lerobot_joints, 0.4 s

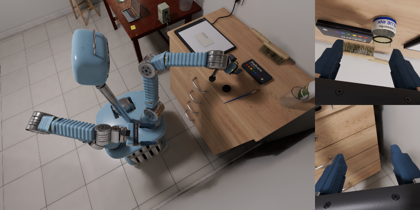R joints -22 -16 31 124 37 21 136, 276 116 66, 38 86 -34, 92 -40 0, 72. L joints 32 -25 -8 88 -54 67 48, 162 658 96, -1 75 -66, -100 -2 -1, 75. Torso joints 236. Camera 458 109 745, -41 13 -90, 46 88 -8
{"right_j1.pos": -21.6, "right_j2.pos": -16.2, "right_j3.pos": 31.4, "right_j4.pos": 124.0, "right_j5.pos": 37.1, "right_j6.pos": 21.1, "right_j7.pos": 135.6, "right_grip.pos": 76, "left_j1.pos": 32.3, "left_j2.pos": -24.9, "left_j3.pos": -7.8, "left_j4.pos": 88.1, "left_j5.pos": -53.8, "left_j6.pos": 67.3, "left_j7.pos": 48.5, "left_grip.pos": 80, "t1.pos": 235.6}

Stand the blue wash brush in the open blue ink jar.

{"right_j1.pos": -21.7, "right_j2.pos": -16.2, "right_j3.pos": 31.3, "right_j4.pos": 124.0, "right_j5.pos": 37.2, "right_j6.pos": 21.1, "right_j7.pos": 135.5, "right_grip.pos": 76, "left_j1.pos": 31.2, "left_j2.pos": -19.8, "left_j3.pos": 3.7, "left_j4.pos": 87.8, "left_j5.pos": -55.5, "left_j6.pos": 72.1, "left_j7.pos": 56.5, "left_grip.pos": 41, "t1.pos": 235.7}
